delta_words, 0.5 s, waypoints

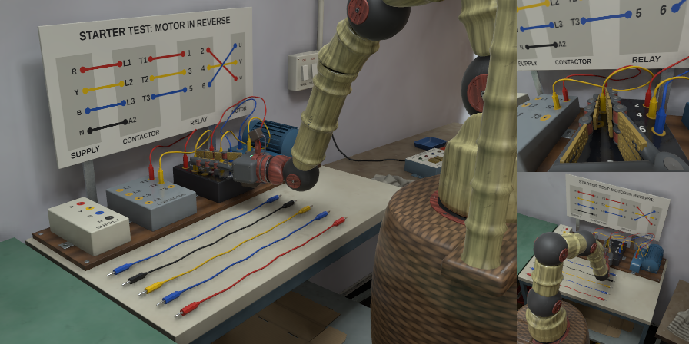R -148 463 1305, -87 6 49, 49 0 87, 11. Base. Camera 561, 0 35 93, 100 1 0

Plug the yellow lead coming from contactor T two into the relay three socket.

R right 3 down 12 near 3 tipnear 1 tipright 2 close 11 B500500500
